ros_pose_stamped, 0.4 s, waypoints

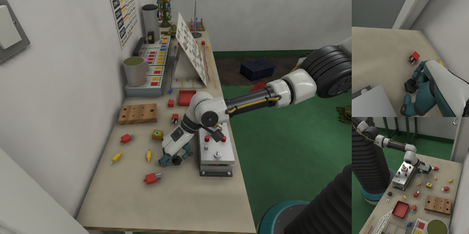R 590 -364 4, 0 0 -100, 99 15 0, 28, tips 16 17 107, 16 77 108, 7 43 74, -10 41 65, -21 39 59. Base. Camera 696 -2 550, -22 -71 -67, -94 33 -4
pose: {position: {x: 0.5902, y: -0.3640, z: 0.0044}, orientation: {x: 0.653, y: 0.757, z: 0.001, w: 0.000}}
gripper: {position: 0.0276}
thumb: {thumb_x: 0.0164, thumb_y: 0.0174, thumb_z: 0.1067}
index: {index_x: 0.0160, index_y: 0.0768, index_z: 0.1075}
middle: {middle_x: 0.0067, middle_y: 0.0432, middle_z: 0.0737}
ring: {ring_x: -0.0098, ring_y: 0.0408, ring_z: 0.0651}
little: {little_x: -0.0213, little_y: 0.0387, little_z: 0.0593}
base: {forward: 0.0000, left: 0.0000, turn_left: 0.000}

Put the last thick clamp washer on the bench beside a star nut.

pose: {position: {x: 0.5743, y: -0.3552, z: 0.0701}, orientation: {x: 0.653, y: 0.757, z: 0.003, w: 0.001}}
gripper: {position: 0.0200}
thumb: {thumb_x: 0.0164, thumb_y: 0.0224, thumb_z: 0.1067}
index: {index_x: 0.0160, index_y: 0.0718, index_z: 0.1075}
middle: {middle_x: 0.0067, middle_y: 0.0432, middle_z: 0.0738}
ring: {ring_x: -0.0098, ring_y: 0.0398, ring_z: 0.0658}
little: {little_x: -0.0215, little_y: 0.0388, little_z: 0.0600}
